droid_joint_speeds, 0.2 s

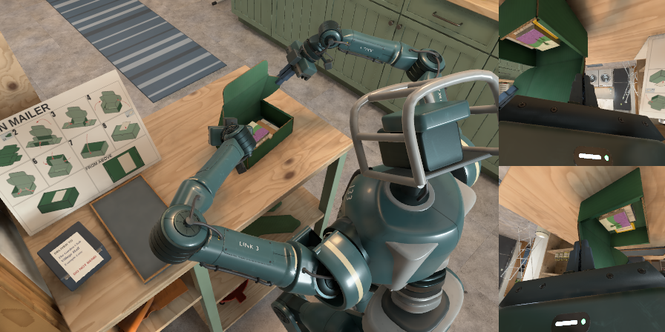R joints 105 47 -85 91 -76 65 -27, 572 -150 1007, 43 50 -75, -89 38 -25, 2. L joints 134 44 -122 120 -113 45 57, 524 112 992, 75 -30 -60, 48 86 17, 2. Torso joints 243. Base. Camera -111 542 1761, 49 -40 -77, -65 -76 -2

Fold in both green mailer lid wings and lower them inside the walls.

[0.13, 0.13, -0.18, 0.53, -0.60, -0.28, 1.41, 1.00, -0.03, -0.24, 0.08, 0.11, -0.39, 0.46, 1.02, 1.00, 0.002, 0.000, 0.000, 0.00]
